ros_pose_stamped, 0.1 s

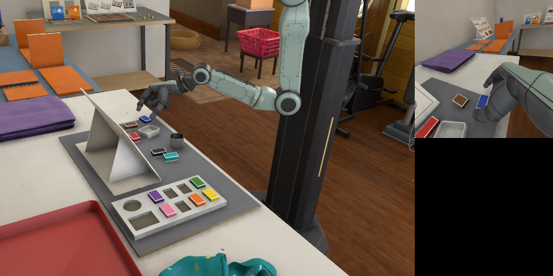R 509 -238 52, 65 15 -74, 23 -97 0, 44, tips 19 13 149, 20 99 150, 8 53 89, -14 48 80. Base. Camera 1016 1057 689, -46 -75 -47, -87 49 6
pose: {position: {x: 0.5089, y: -0.2376, z: 0.0524}, orientation: {x: -0.928, y: -0.107, z: -0.355, w: 0.040}}
gripper: {position: 0.0441}
thumb: {thumb_x: 0.0194, thumb_y: 0.0129, thumb_z: 0.1485}
index: {index_x: 0.0196, index_y: 0.0994, index_z: 0.1500}
middle: {middle_x: 0.0079, middle_y: 0.0527, middle_z: 0.0893}
ring: {ring_x: -0.0135, ring_y: 0.0481, ring_z: 0.0795}
base: {forward: 0.0000, left: 0.0000, turn_left: 0.000}

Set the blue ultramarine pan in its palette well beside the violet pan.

pose: {position: {x: 0.5089, y: -0.2375, z: 0.0472}, orientation: {x: -0.928, y: -0.107, z: -0.355, w: 0.040}}
gripper: {position: 0.0439}
thumb: {thumb_x: 0.0194, thumb_y: 0.0132, thumb_z: 0.1485}
index: {index_x: 0.0196, index_y: 0.0989, index_z: 0.1500}
middle: {middle_x: 0.0079, middle_y: 0.0527, middle_z: 0.0885}
ring: {ring_x: -0.0135, ring_y: 0.0481, ring_z: 0.0796}
